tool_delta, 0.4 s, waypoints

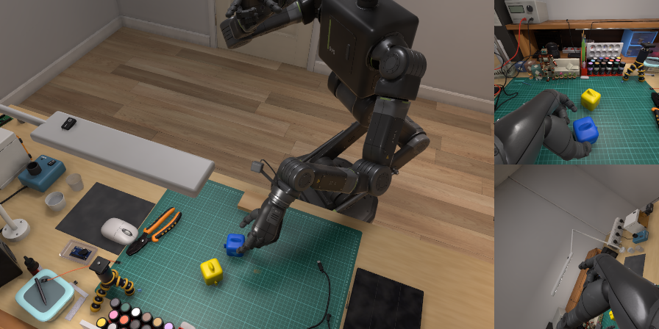R 21 415 871, 5 -14 -99, -99 8 -7, 72, tips 15 -12 123, 16 105 124, 6 44 75, -10 40 66, -22 39 60. L 0 857 520, -57 82 6, 10 0 99, 41, tips 15 -8 124, 15 -85 125, 6 -44 74, -10 -40 66, -21 -39 60. Camera 929, 1 74 67, 100 -2 0

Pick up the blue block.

R500499500500500500499t500500500i500500500m500499500r500501500l500500500 L482500531500501500499t500500500i500501500m500500500r500501500l500500500
